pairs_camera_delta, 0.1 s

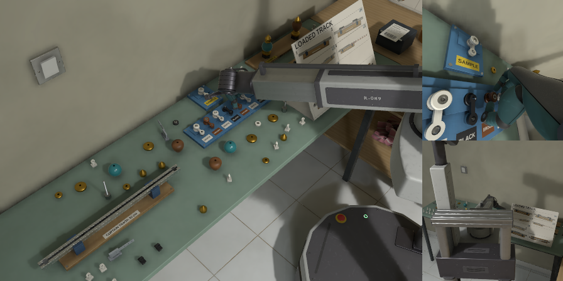R 89 -146 1714, 28 62 73, -10 -74 66, 11, tips 17 26 104, 17 69 105, 7 35 83, -8 31 76, -18 31 68. Base. Camera 1203, 0 -67 -74

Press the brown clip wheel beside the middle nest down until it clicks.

position x=+0 y=-4 z=-6 thumb thumb_x=+0 thumb_y=+0 thumb_z=+0 index index_x=+0 index_y=+0 index_z=+0 middle middle_x=-1 middle_y=+1 middle_z=+2 ring ring_x=-1 ring_y=+0 ring_z=+2 little little_x=+0 little_y=+2 little_z=+3 | base forward=+0 left=+0 turn_left=+0.0
